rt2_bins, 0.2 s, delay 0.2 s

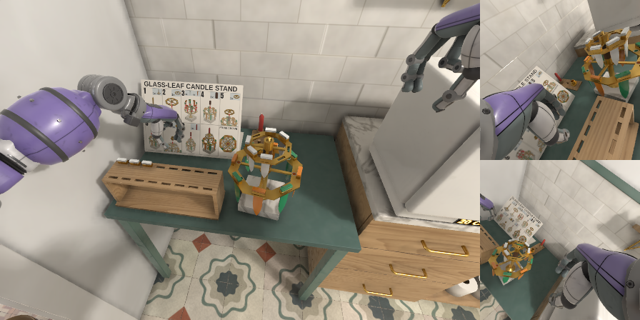R 459 -221 1242, 0 0 -100, 97 25 0, 41, tips 15 19 124, 23 75 125, 7 75 126, -10 40 66. L 575 280 989, 1 -1 -100, -85 52 -2, 27, tips 15 -26 124, 24 -67 125, 6 -68 126, -10 -40 66. Base. Camera 123 12 1400, 70 10 -71, 14 -99 0

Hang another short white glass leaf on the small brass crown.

0 128 128 128 128 128 128 146 128 128 128 128 128 128 128 128 128 128 128 128 127 150 119 128 128 156 185 128 128 128 128 128 128 128 128 128 128 128 128 128 128 128
